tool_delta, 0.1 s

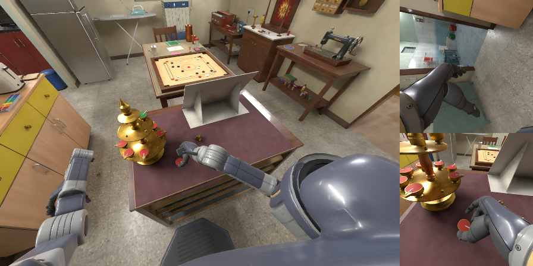R -92 547 305, -53 84 -9, -17 1 99, 34, tips 15 13 125, 15 80 125, 6 44 74, -10 40 66, -21 39 59. L -575 676 137, 21 77 -61, 94 0 34, 96, tips 15 12 123, 21 -106 124, 4 -106 125, -13 -107 122, -28 -104 102. Base. Head -20 50. Camera 1438, 0 77 64, 100 0 0

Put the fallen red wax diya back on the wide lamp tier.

R497500506495504507499t500501500i500500500m500500500r500500500l500500500 L500500500 E500500
